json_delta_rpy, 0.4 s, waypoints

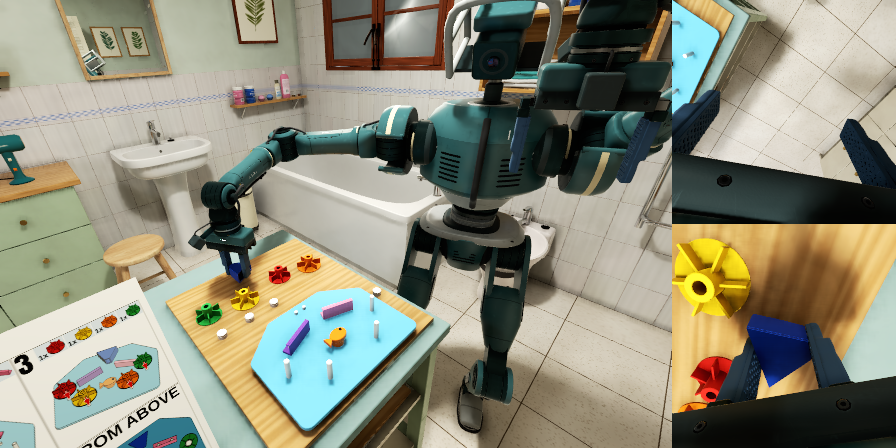R 418 -512 51, 0 1 -100, 13 -99 -1, 40. L 402 108 383, 0 0 -100, 0 100 0, 110. Base. Camera 885 11 527, -78 -40 -48, -43 90 -5

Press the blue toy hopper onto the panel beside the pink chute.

{"right": {"position": {"x": 12.3, "y": 53.7, "z": 23.4}, "rotation": {"roll": -0.1, "pitch": -0.1, "yaw": 31.4}, "grip": 0.27}, "left": {"position": {"x": 0.1, "y": 0.0, "z": -0.1}}}
